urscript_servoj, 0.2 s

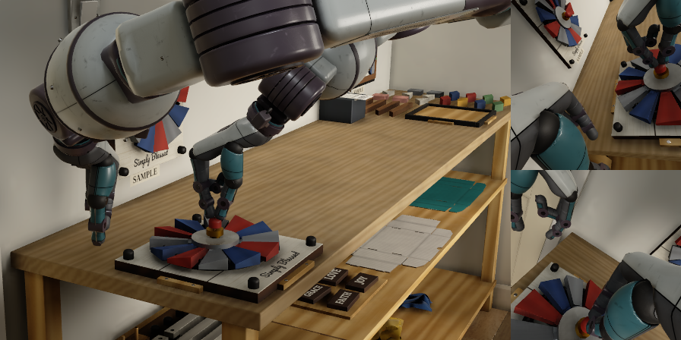R joints 97 0 -106 102 36 -80 100, 545 302 93, 3 3 -100, 97 25 3, 0, tips 21 50 154, 25 67 155, 8 54 93. L joints 65 83 -67 99 108 -40 -44, 601 502 96, 0 0 -100, -71 70 -1, 23, tips 21 -27 153, 22 -88 154, 9 -55 92. Torso joints 510. Base. Camera -402 1255 531, 65 -72 -27, -74 -67 2
servoj([1.6986, -0.0027, -1.8457, 1.7834, 0.6196, -1.3983, 1.7375]) # right
rq_move(255) # right
set_thumb([0.021, 0.050, 0.154]) # right
set_index([0.025, 0.067, 0.155]) # right
set_middle([0.008, 0.054, 0.093]) # right
servoj([1.1359, 1.4444, -1.1634, 1.7248, 1.8845, -0.7030, -0.7680]) # left
rq_move(205) # left
set_thumb([0.021, -0.027, 0.153]) # left
set_index([0.022, -0.088, 0.154]) # left
set_middle([0.009, -0.055, 0.092]) # left
set_torso([0.510])
set_base([0.000, 0.000, 0.0000])

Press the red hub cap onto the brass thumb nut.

servoj([1.6811, -0.0056, -1.8559, 1.7665, 0.6029, -1.3873, 1.7370]) # right
set_thumb([0.024, 0.075, 0.144]) # right
set_index([0.029, 0.043, 0.145]) # right
set_middle([0.008, 0.054, 0.089]) # right
servoj([1.1360, 1.4417, -1.1630, 1.7201, 1.8866, -0.7049, -0.7710]) # left
rq_move(206) # left
set_thumb([0.021, -0.028, 0.153]) # left
set_base([0.000, 0.000, 0.0002])
